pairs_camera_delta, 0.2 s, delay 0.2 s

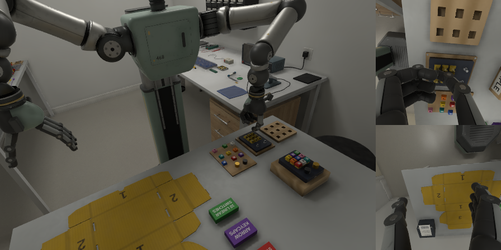R -393 72 570, 10 82 56, 88 -34 33, 126, tips 0 -75 145, 23 74 147, 0 74 147, -23 74 147. L 282 11 900, 10 82 56, 47 45 -76, 0, tips 0 2 144, 23 -11 108, 0 -13 109, -23 -11 109. Base. Camera 603, -10 -82 -56

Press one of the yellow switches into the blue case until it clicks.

R: position x=+0 y=+0 z=+0 rotation rx=-0.1 ry=+0.0 rz=+0.0 | L: position x=+5 y=+28 z=+16 thumb thumb_x=+0 thumb_y=+0 thumb_z=+1 index index_x=+0 index_y=+0 index_z=+1 middle middle_x=+0 middle_y=+0 middle_z=+0 ring ring_x=+0 ring_y=-1 ring_z=+0
